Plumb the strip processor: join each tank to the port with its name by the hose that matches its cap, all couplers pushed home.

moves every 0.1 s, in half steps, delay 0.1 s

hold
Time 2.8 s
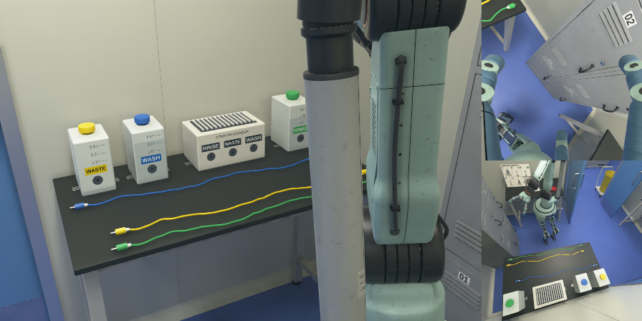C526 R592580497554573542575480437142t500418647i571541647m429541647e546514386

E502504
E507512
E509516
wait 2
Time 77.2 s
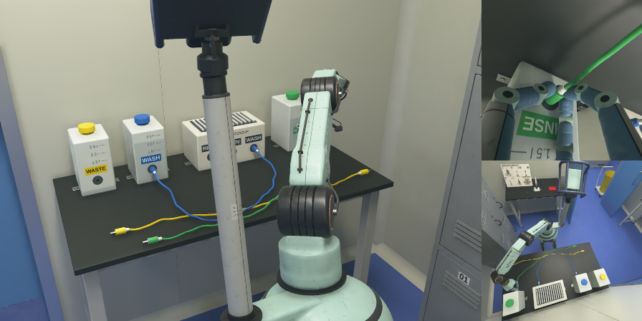C526 R557672656464590524419482445009t500483645i507507645m496509643e553598560

hold
hold
R494500507
R497500504
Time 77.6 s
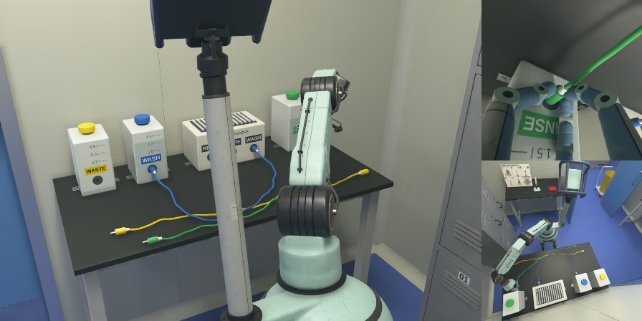C526 R557671656464590525418482445008t500483645i506507645m496509643e553597560

R500500498
R501500494
hold
hold
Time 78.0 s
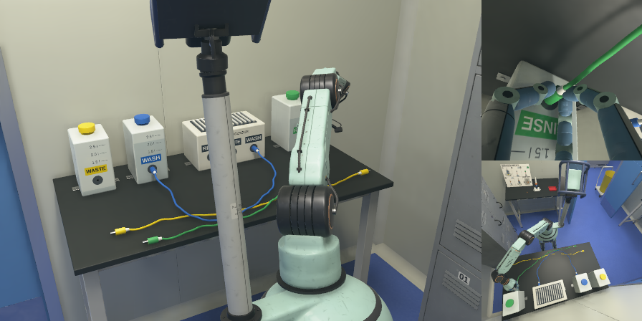C526 R557672656463590525419482445008t500483645i505507645m495509644e553596559

hold
Ri475482477m522483480
R503500496t500518491i482486485m515487487
Rt500506498i499495497m501496498
Rt500498501i511503502m490502503
Rt500497501i513504502m489503503
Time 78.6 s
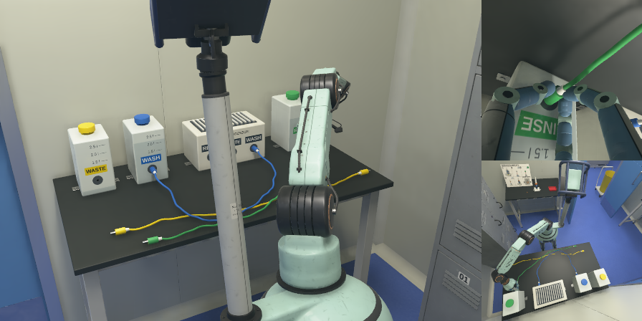C526 R558672656463590525419482445014t500481646i509509645m490510645e553596559

Ri514503502m489502503
Ri512502501m493500501
Ri509501501m497499500
Rt500498500i510502501m497501500
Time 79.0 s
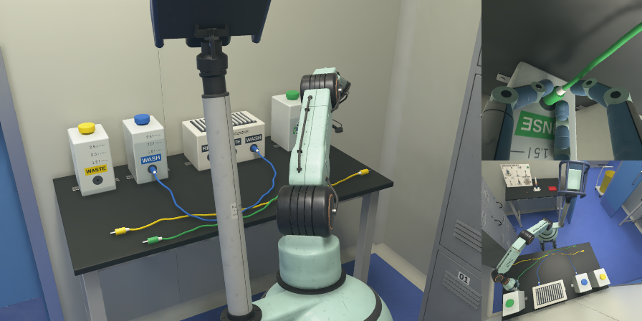C526 R558672655463590525419482445026t500479647i519512646m483511646e553595559

R505494497m496501500
R507488493t500498500m496502501
R508486491
R508484489t500498500
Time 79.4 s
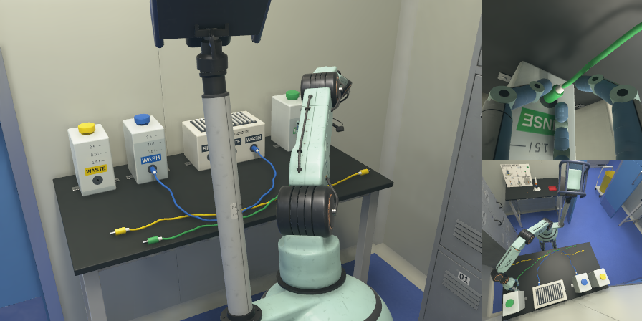C526 R559669654463590525419482445035t500477647i526513647m479512647e553594558

R509476484t500498500i498500500
R507468475t500497500i497500500m499501500
R494466460t500498500i496500500
R478468447500498500500
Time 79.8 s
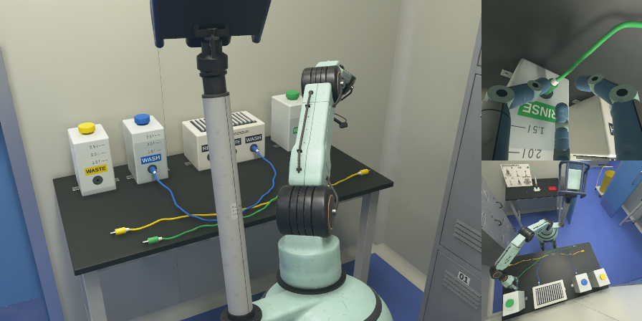C526 R559662647463589526419483445036t500474647i523513647m478513647e552586553

R460474435
R443482427498496500500
R434490423498494500500
R430496421498494500500
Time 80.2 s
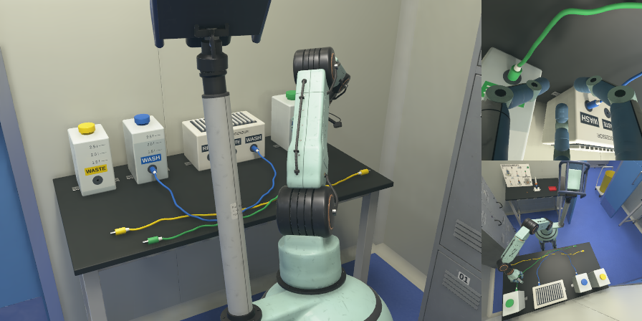C526 R548659633463590525420483443036t500474647i522513647m478513647e543572541

R430498421498492500500
R432500421498490500500
R432500421498490500500
R432500421498490500500
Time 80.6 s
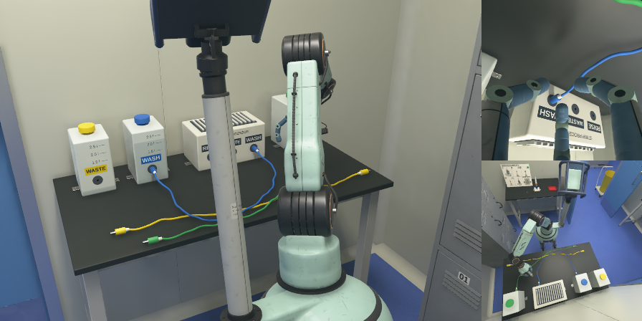C526 R533659615462590523423483438036t500474647i522513647m478513647e535561527

R432500421498488500500
R432500423498486500500
R432500423498484500500
R432500423498484500500
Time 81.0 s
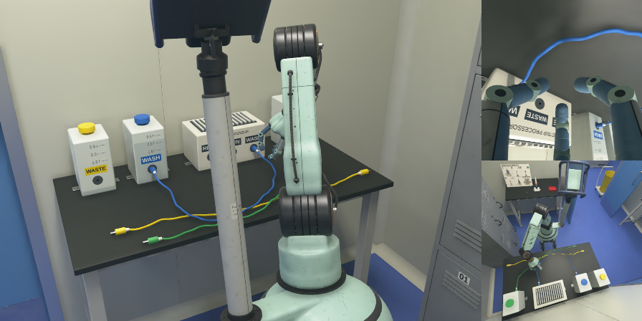C526 R518659598461590519430484431036t500474647i522513647m478513647e529555514

R432500423498484500500
R432500421498482500500
R432500421498480500500
R434500423500478500500
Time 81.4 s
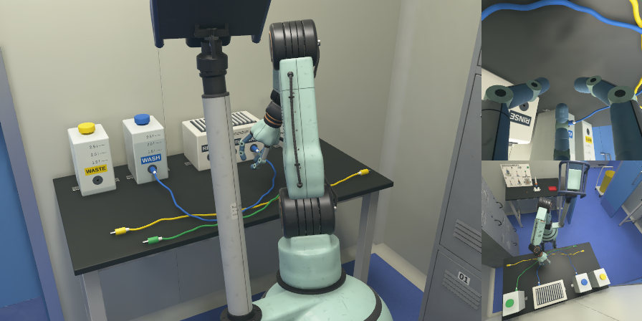C526 R502659580460591513439484422036t500474647i522513647m478513647e527551501

R434500423498478502500
R434500423498476500500
R432500423498476500500
R432498423498476500500
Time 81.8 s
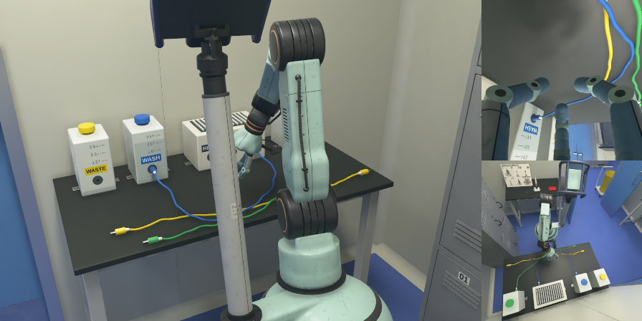C526 R485659561459591505456484412036t500474647i522513647m478513647e528549491

R432498425498472500500
R433500425498470500500
R432500423498470502500
R432500423498470502500
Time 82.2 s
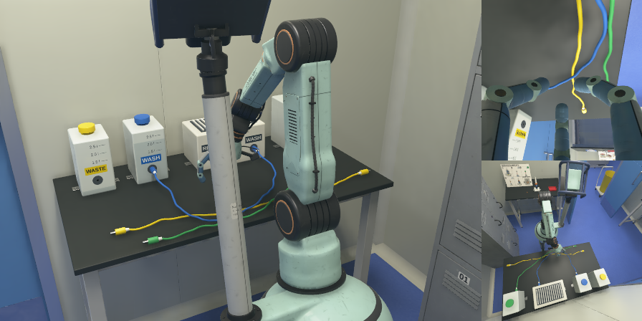C526 R472659546459591496473484405036t500474647i522513647m478513647e532549488

R432498425498468500500
R430498425498468500500
R431500427498468500500
R433504427498466500500
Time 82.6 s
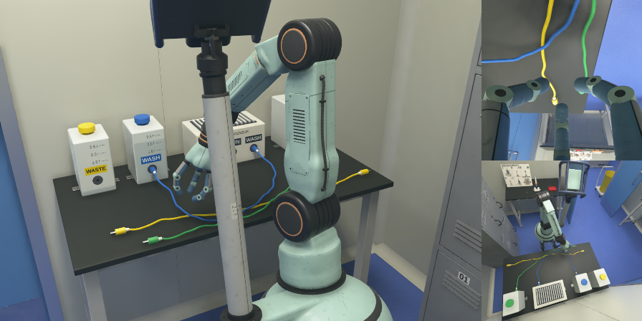C526 R457659528463592487496484401036t500474647i522513647m478513647e533549491

R435510430498468500500
R439516437498470502500
R448520445498474502500
R456520454498478502500
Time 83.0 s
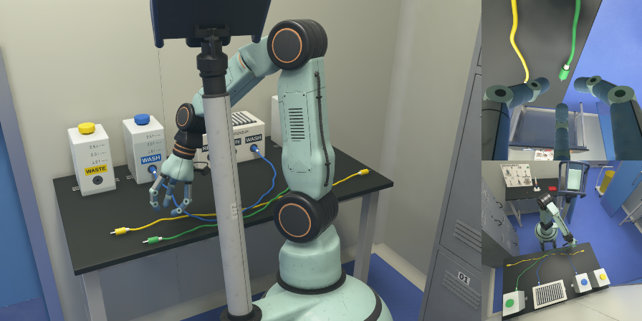C526 R444662514468592478519484403036t500474647i522513647m478513647e526551498

R469516469498484500500
R481510482500490500500
R491504492
hold
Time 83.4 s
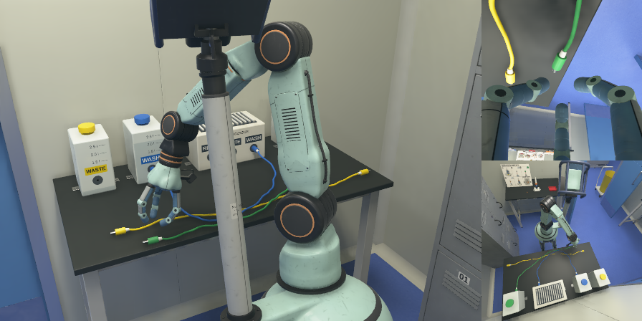C526 R439665509470592475527484405036t500474647i522513647m478513647e522552500

hold
R500508502500498500500
R500520502500494500500
R498534502498488500500
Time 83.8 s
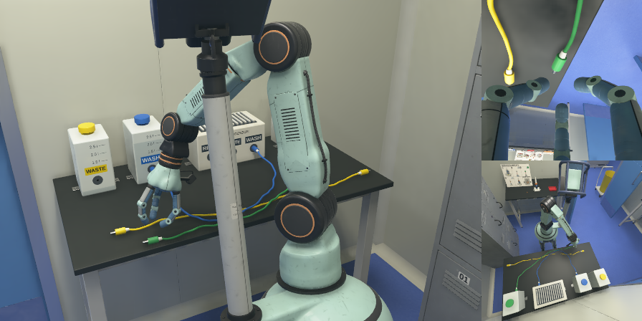C526 R439667509470592475529483406036t500474647i522513647m478513647e520552501

R497544504500486502500
R499546504500488502500
R502542502500490500500
R500534502
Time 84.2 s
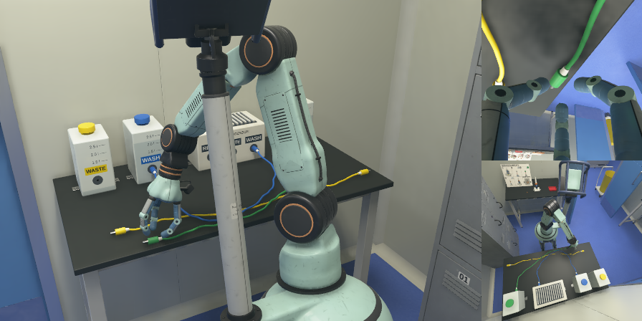C526 R439677509473592471538483409036t500474647i522513647m478513647e512555505

R500524500500498500500
R500516500
R500510500
R500506500
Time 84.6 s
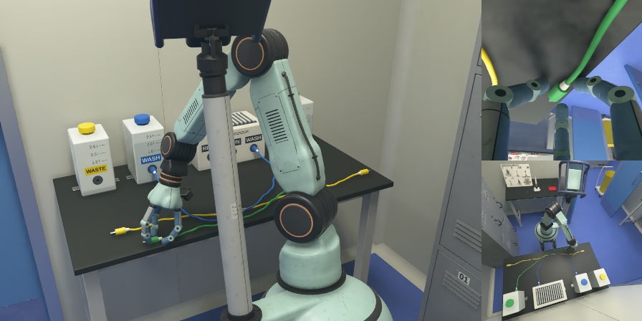C526 R439680509473592471539483409035t500474646i521513646m478513647e509556507

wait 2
R500504498i502499501
R502504498i503499501
R504504499t500504501i498497501m505497500
Rt500504500i497497500
R502506498t500505500i497497500m505497499
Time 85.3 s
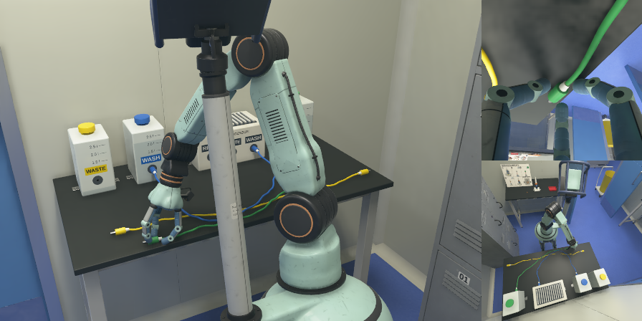C526 R440681510473592471539483409028t500478647i519512646m481511647e509556506

Rt500505500i497497500m505497499
Ri497497501m505497500
Rt500504500m502499500
R500506498t500498500i497497500m499500499
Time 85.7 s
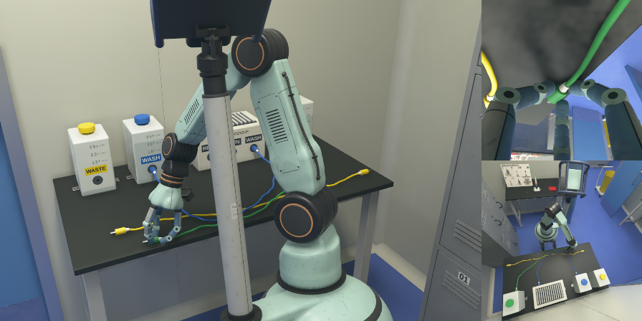C526 R440681510473592471539483409020t500482647i514510647m484510647e509556507

Rt500504499i495496498m507495497
Rt500513494i484489490m520488489
Rt500522488i475484481m529482480
Rt500525485i473482477m529480476
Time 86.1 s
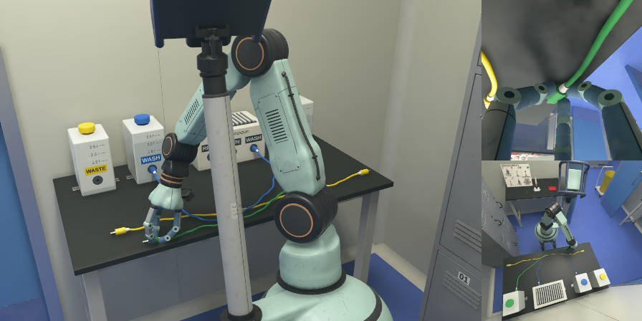C526 R440681510472592471539483409010t500483646i508508644m494510644e509556507

Rt500525485m523481479
Ri476483480
Rm520480480
hold
hold
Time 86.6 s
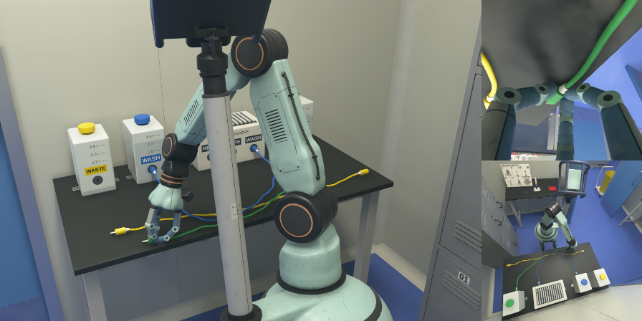C526 R440681510472592471539483409009t500484645i508508644m496510643e509556507

hold
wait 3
R500498498
R500490502
R496478507500504500500t500522488i479484483m518482483
